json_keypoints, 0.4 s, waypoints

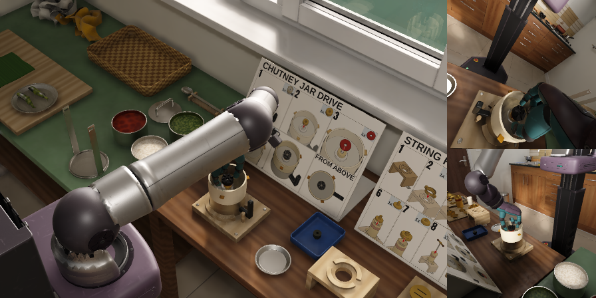R 523 170 126, 0 0 -100, -99 17 0, 25, tips 15 19 124, 15 74 126, 6 43 74, -10 41 66, -21 39 60. Base. Camera -172 -655 1313, 45 55 -71, 77 -64 0
{"arm": {"points": [522.4, 170.3, 246.4, 544.6, 166.5, 126.5, 500.7, 174.1, 126.4], "thumb": [14.9, 19.0, 124.0], "index": [15.0, 73.9, 125.5], "middle": [6.2, 43.3, 74.1], "ring": [-9.8, 40.5, 66.1], "little": [-21.0, 39.4, 59.7]}, "base": [0.0, 0.0, 0.000]}

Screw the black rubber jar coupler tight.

{"arm": {"points": [522.6, 171.3, 246.3, 542.4, 167.6, 126.4, 503.1, 174.5, 126.3], "thumb": [14.9, 23.0, 125.0], "index": [15.0, 67.9, 125.5], "middle": [6.1, 43.4, 74.4], "little": [-20.8, 39.5, 59.8]}, "base": [-0.2, 0.0, 0.000]}
